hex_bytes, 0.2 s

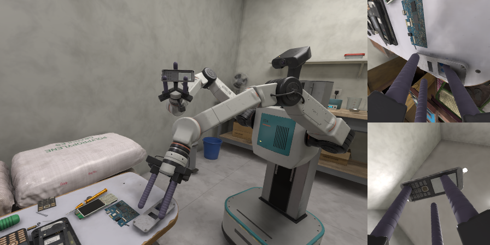R -33 -24 668, -1 -60 -80, 89 36 -28, 71. L -56 336 397, -32 75 -57, 36 66 66, 60. Camera 361, 1 23 97, 100 -6 0

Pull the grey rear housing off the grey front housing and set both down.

80080080180080080082380280580580680180B5CB
